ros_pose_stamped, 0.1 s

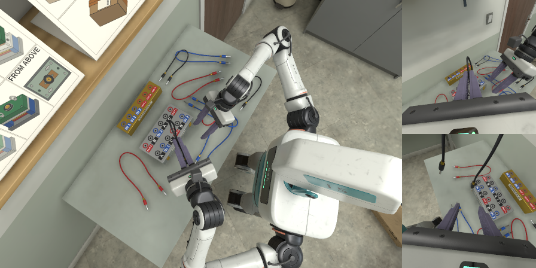R 425 -119 246, 37 42 -83, 64 -76 -10, 56. L 476 -21 400, 53 -68 -50, -79 -62 0, 5. Base. Camera 372 87 1085, 6 -22 -97, -97 -23 0
right_pose: {position: {x: 0.4254, y: -0.1191, z: 0.2459}, orientation: {x: -0.903, y: -0.316, z: -0.253, w: 0.143}}
right_gripper: {position: 0.0560}
left_pose: {position: {x: 0.4765, y: -0.0210, z: 0.4002}, orientation: {x: 0.778, y: -0.379, z: 0.450, w: 0.220}}
left_gripper: {position: 0.0051}
base: {forward: 0.0000, left: 0.0000, turn_left: 0.000}

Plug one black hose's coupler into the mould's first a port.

right_pose: {position: {x: 0.4281, y: -0.1175, z: 0.2448}, orientation: {x: -0.902, y: -0.315, z: -0.257, w: 0.147}}
right_gripper: {position: 0.0450}
left_pose: {position: {x: 0.4753, y: -0.0203, z: 0.4002}, orientation: {x: 0.778, y: -0.379, z: 0.450, w: 0.220}}
left_gripper: {position: 0.0000}
